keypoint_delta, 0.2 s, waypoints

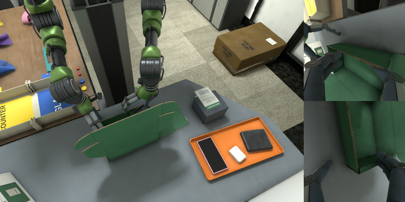R -226 760 381, 44 83 -35, 31 -50 -81, 106, tips 0 -61 145, 12 60 147, -12 63 146. L -89 741 438, -60 74 -31, 72 67 20, 60, tips 0 40 146, 12 -38 147, -12 -38 146. Base. Camera 821, 0 84 55, 100 0 0

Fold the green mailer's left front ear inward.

R501507500499494502491521519t500500500i500500500m500455499 L495502505496496499502501502t500500500i500500500m500499501 B500500500
